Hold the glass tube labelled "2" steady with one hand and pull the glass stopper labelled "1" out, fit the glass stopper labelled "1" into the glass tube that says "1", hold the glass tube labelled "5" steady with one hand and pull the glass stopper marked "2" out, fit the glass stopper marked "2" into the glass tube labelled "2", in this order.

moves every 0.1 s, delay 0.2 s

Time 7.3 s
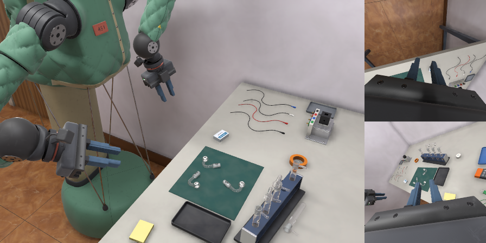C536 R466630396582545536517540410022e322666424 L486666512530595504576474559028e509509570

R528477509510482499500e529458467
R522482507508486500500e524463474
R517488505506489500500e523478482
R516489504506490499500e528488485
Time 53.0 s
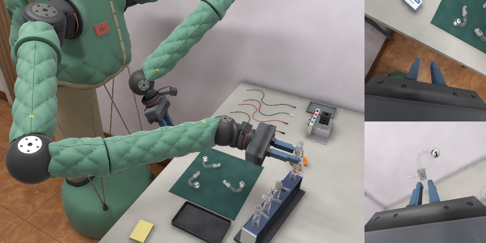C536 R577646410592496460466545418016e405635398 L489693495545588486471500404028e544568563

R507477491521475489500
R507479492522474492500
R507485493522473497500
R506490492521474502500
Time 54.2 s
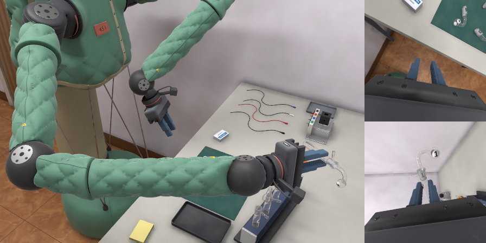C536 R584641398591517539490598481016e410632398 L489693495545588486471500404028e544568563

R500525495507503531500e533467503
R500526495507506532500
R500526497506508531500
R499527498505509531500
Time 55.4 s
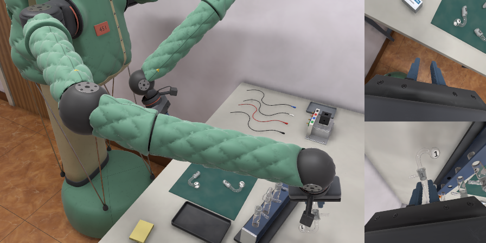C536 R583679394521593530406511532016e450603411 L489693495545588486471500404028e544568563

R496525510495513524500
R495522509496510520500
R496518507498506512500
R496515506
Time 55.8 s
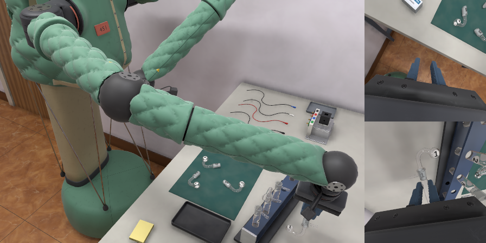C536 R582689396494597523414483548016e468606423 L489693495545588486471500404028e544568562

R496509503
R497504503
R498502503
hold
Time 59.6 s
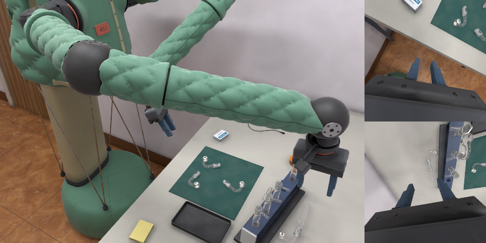C536 R580659393512599502415509553059e448581412 L489693494545588486471500404028e544568563

hold
hold
hold
R499498501
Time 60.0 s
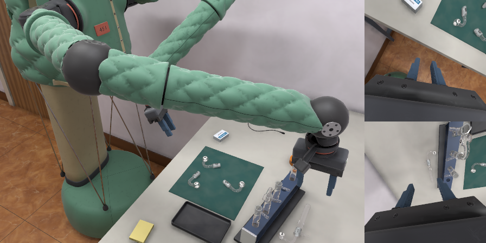C536 R580658393512599502415509553059e448581412 L489693494545588486471500404028e544568563

hold
hold
hold
hold
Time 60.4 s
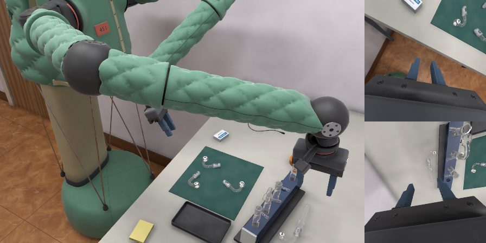C536 R580658393512599502415509553059e448581412 L489693494545588486471500404028e544568563

hold
hold
hold
hold
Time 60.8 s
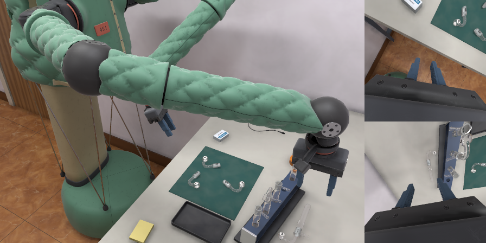C536 R580658393512599502415509553059e448581412 L489693494545588486471500404028e544568563

done
